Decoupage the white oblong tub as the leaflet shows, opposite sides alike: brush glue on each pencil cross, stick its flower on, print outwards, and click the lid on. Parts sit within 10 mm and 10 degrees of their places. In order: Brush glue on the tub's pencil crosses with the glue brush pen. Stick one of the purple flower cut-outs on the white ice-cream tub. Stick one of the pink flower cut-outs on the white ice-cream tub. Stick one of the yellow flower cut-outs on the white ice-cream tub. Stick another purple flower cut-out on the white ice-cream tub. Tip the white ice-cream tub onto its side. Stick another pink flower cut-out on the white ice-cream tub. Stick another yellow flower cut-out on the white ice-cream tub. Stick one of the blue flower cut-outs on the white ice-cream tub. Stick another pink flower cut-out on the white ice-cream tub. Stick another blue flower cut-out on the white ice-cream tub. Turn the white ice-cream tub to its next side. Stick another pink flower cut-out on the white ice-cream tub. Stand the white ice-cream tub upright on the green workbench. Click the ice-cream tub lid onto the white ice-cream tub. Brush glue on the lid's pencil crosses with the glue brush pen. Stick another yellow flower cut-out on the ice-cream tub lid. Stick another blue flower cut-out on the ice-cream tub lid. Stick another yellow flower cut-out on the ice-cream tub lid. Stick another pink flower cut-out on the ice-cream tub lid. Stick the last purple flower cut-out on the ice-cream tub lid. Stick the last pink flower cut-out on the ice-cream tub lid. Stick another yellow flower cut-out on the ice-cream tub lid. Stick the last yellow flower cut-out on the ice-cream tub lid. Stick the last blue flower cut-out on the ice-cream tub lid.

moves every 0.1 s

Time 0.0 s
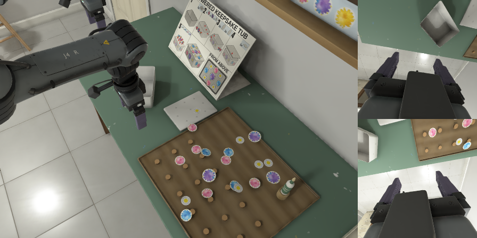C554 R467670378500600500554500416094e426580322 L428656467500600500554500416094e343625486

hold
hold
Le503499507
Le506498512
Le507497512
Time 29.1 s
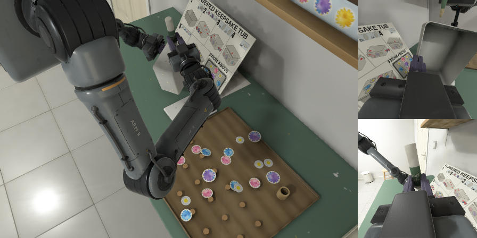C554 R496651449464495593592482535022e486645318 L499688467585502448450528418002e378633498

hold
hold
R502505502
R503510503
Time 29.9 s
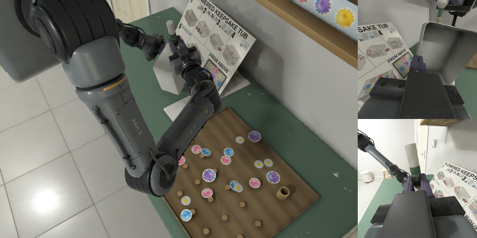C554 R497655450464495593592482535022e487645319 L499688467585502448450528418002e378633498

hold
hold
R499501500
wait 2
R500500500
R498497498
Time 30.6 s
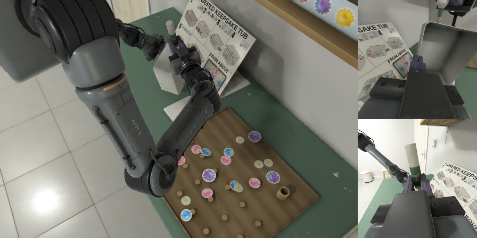C554 R497655450464495593592482535022e486645319 L499688467585502448449528418002e378633498

R494495493
R481501483
R470510475
R479511483
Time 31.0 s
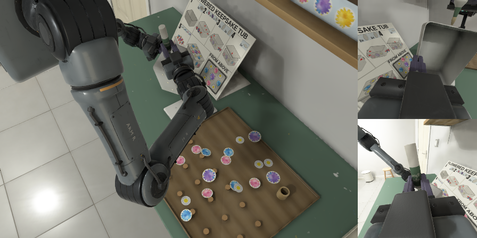C554 R489657443464495593592482535022e481643312 L499687467585502448449528418002e378633498

R494508496
hold
R500501501
hold
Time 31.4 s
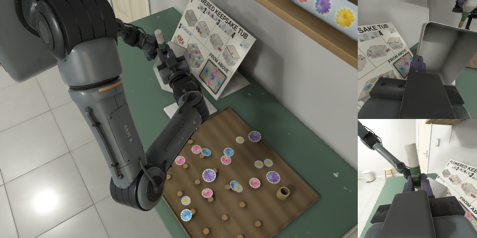C554 R488658442464495593592482535022e480643311 L499688467585502448450528418002e378633498

R500500500
R500495500
R500488498
R501478500
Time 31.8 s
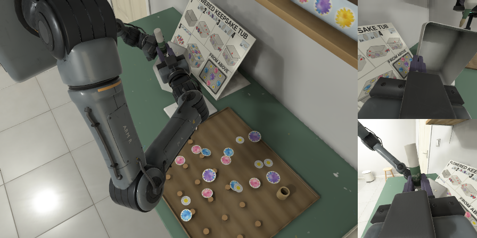C554 R487656441464495593592482535022e480643310 L499687467585502448450528418002e378633498

R503471506 L500499500502500499500
R509476519 L499493498511500494500
R514486529 L497488496520500488500
R510494521 L496486495524500486500
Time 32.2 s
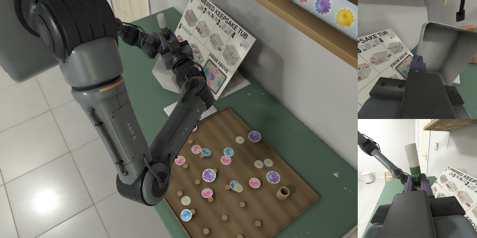C554 R491646449464495593592482535022e484645316 L498685466586502448453546424002e377632500

L496486493525500486500
R500500499 L495488489525501486500
L494490489524501486500
L494490491524500486500
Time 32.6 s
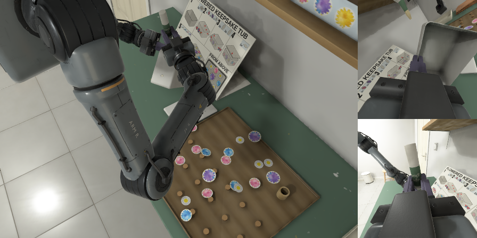C554 R492646450464495593592482535022e485645317 L496679462586504449466580450002e374627504

L493492489525500486500
L493494487525500486500e498493506
L493495486524500486500e500494505
L493497486524500486500
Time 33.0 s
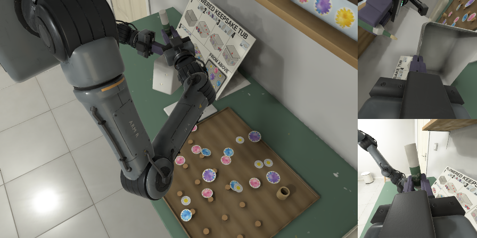C554 R492646450464495593592482535022e485645317 L493676457587505450484597480002e373624506

R501501502 L492499486525500486500
R508506515 L492500486525500486500
R513511526 L493501488523500487500
R510518521 L497501494514500492500
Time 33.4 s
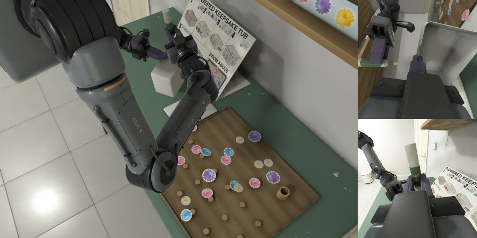C554 R495649457464494593592482535022e487647324 L489676451588505453507597522002e372624506

R504523508
R501516501
L500500499500500500500
hold
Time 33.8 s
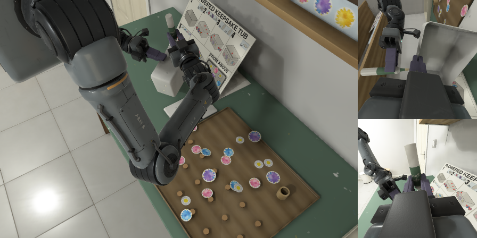C554 R496655459464495593592482535022e488647327 L489677450588505453509596526002e372624506

hold
R501506500
R501512501
R501511502
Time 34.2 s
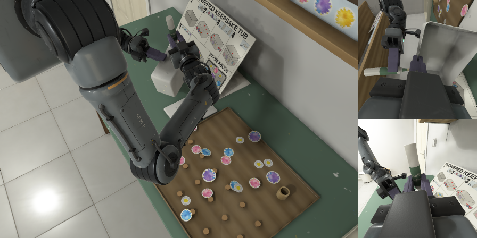C554 R496657459464495593592482535022e488647327 L489677450588505453509596526002e373624506

R501507502
L500499500
R501502501
L500498500501501498500
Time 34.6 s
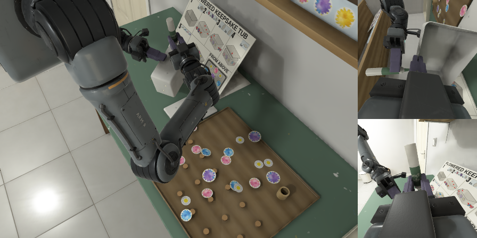C554 R497659460463494593592482535022e489647328 L489677450588506453508596526002e372624506

hold
hold
R499501500
R499500499
